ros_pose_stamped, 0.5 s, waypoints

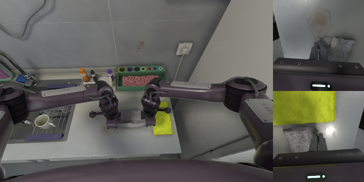R 388 -83 51, -9 0 -100, -100 0 9, 3. L 385 106 51, -9 0 -100, 100 1 -9, 4. Base. Camera 127 -3 767, 56 -3 -83, -5 -100 0
right_pose: {position: {x: 0.3884, y: -0.0833, z: 0.0509}, orientation: {x: 0.708, y: -0.705, z: -0.033, w: 0.033}}
right_gripper: {position: 0.0033}
left_pose: {position: {x: 0.3855, y: 0.1062, z: 0.0510}, orientation: {x: -0.703, y: -0.710, z: 0.031, w: 0.032}}
left_gripper: {position: 0.0040}
base: {forward: 0.0000, left: 0.0000, turn_left: 0.000}

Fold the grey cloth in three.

right_pose: {position: {x: 0.4334, y: -0.0820, z: 0.0573}, orientation: {x: 0.705, y: -0.702, z: -0.071, w: 0.072}}
right_gripper: {position: 0.0046}
left_pose: {position: {x: 0.4311, y: 0.1066, z: 0.0572}, orientation: {x: -0.700, y: -0.707, z: 0.069, w: 0.073}}
left_gripper: {position: 0.0050}
base: {forward: -0.0002, left: 0.0006, turn_left: 0.000}
